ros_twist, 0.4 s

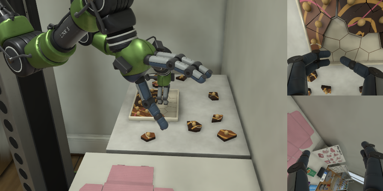R 776 -233 417, 85 -1 -53, 53 1 85, 126, tips 0 -75 146, 12 74 147, -12 74 147. L 415 305 51, 2 -1 -100, -34 94 -2, 21, tips 0 20 129, 12 -18 131, -12 -19 131. Base. Camera 1006 -660 687, -52 71 -47, 82 57 -4

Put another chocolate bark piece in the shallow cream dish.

right_twist: {linear: {x: 0.000, y: 0.000, z: 0.000}, angular: {x: 0.00, y: 0.00, z: 0.00}}
right_gripper: {position: 0.126}
right_thumb: {thumb_x: 0.000, thumb_y: 0.000, thumb_z: 0.000}
right_index: {index_x: 0.000, index_y: 0.000, index_z: 0.000}
right_middle: {middle_x: 0.000, middle_y: 0.000, middle_z: 0.000}
left_twist: {linear: {x: 0.228, y: -0.060, z: 0.000}, angular: {x: -0.02, y: 0.01, z: 0.06}}
left_gripper: {position: 0.021}
left_thumb: {thumb_x: 0.000, thumb_y: 0.000, thumb_z: 0.000}
left_index: {index_x: 0.000, index_y: 0.000, index_z: 0.000}
left_middle: {middle_x: 0.000, middle_y: 0.000, middle_z: 0.000}
cmd_vel: {linear: {x: 0.000, y: 0.000}, angular: {z: 0.000}}
